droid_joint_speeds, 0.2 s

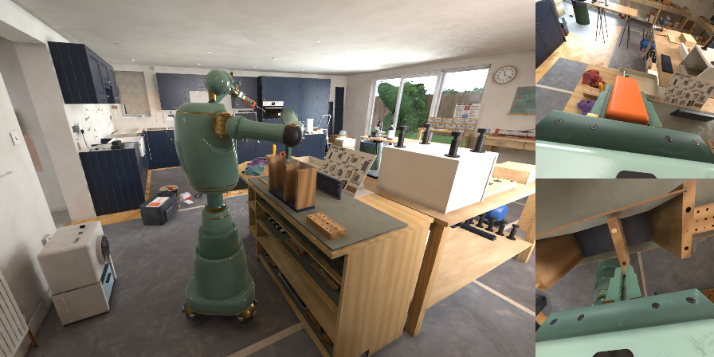R joints 82 54 -73 123 133 -126 113, 378 -230 1145, 1 -1 -100, -2 -100 1, 6. L joints 26 86 23 110 108 -92 46, 443 495 1438, 88 2 -48, 1 -100 -2, 42. Torso joints 447. Base. Camera -253 -1272 1431, 41 85 -32, 90 -44 -1

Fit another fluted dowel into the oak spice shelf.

[-0.01, -0.01, 0.00, 0.01, -0.01, 0.01, 0.01, 1.00, 0.00, 0.00, 0.00, 0.00, 0.00, 0.00, -0.01, 0.71, 0.000, 0.000, 0.000, 0.00]
